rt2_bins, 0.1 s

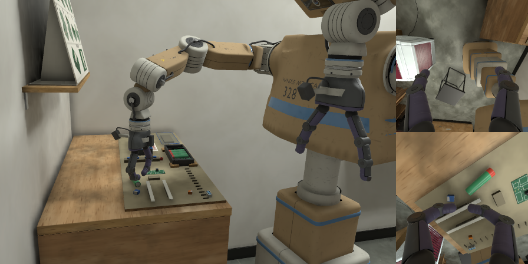R 505 -204 46, -1 0 -100, -70 -71 1, 20, tips 0 -18 130, 0 18 131. L 280 255 233, 0 0 -100, 0 -100 0, 126, tips 0 75 146, 0 -74 147. Base. Camera 740 641 413, -43 -87 -25, -90 43 4

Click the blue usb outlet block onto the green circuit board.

0 131 132 126 128 128 122 215 128 128 128 128 128 128 128 128 128 128 128 128 0 128 128 128 128 128 128 128 128 128
